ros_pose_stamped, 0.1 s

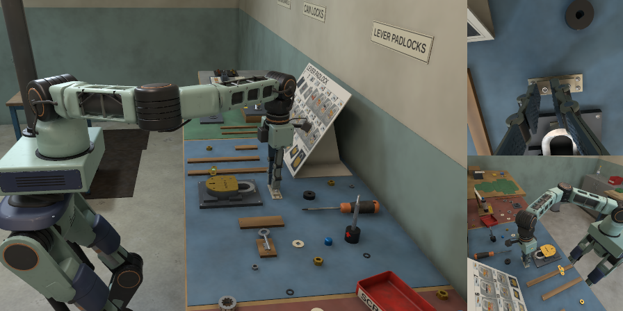R 606 -45 33, 1 1 -100, 17 -99 0, 18. Base. Camera 362 -1042 590, 11 90 -43, 99 -12 1
pose: {position: {x: 0.6059, y: -0.0454, z: 0.0335}, orientation: {x: -0.996, y: -0.083, z: -0.004, w: 0.003}}
gripper: {position: 0.0181}
base: {forward: 0.0000, left: 0.0000, turn_left: 0.000}

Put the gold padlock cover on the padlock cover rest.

pose: {position: {x: 0.6059, y: -0.0454, z: 0.0445}, orientation: {x: -0.996, y: -0.083, z: -0.004, w: 0.003}}
base: {forward: 0.0000, left: -0.0002, turn_left: 0.000}
